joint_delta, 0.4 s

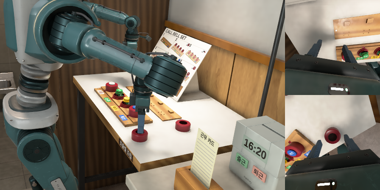R joints 73 58 -101 132 -114 78 -79, 304 -203 56, 0 0 -100, -42 -91 0, 72. L joints 87 57 -99 97 87 -80 21, 473 300 117, 0 0 -100, -34 -94 0, 67. Torso joints 467. Base. Camera -149 -1112 575, 41 83 -37, 91 -42 7

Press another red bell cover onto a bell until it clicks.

R463486482469455469499500 B500500500
